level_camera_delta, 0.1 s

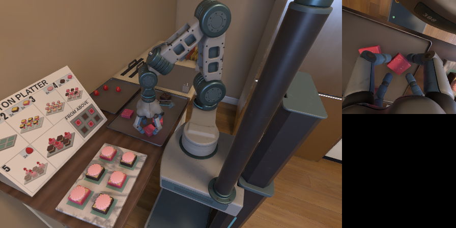R -70 605 603, 0 100 0, -75 0 -66, 61, tips 0 -40 157, 39 0 158, 0 40 157, -39 0 157. Base. Camera 645, 3 66 75, 100 -5 0

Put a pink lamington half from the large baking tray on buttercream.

R500511500500500500490t500505500i495500500m500495500r505500500 B500500500
